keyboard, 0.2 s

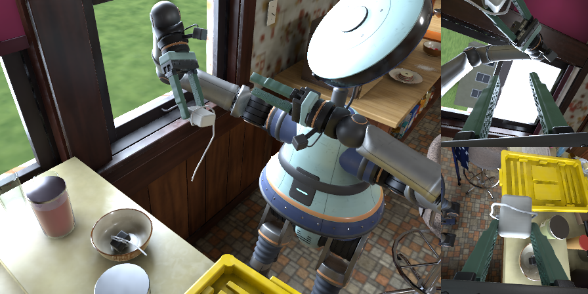R -48 453 709, 31 73 -61, -67 -29 -69, 44. L 93 395 733, -82 -12 56, -16 -89 -43, 44. Camera 792, 2 61 79, 100 -3 0

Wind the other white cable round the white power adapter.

R> a38 f13 w13 k5 e9 j1 x10 L> z36
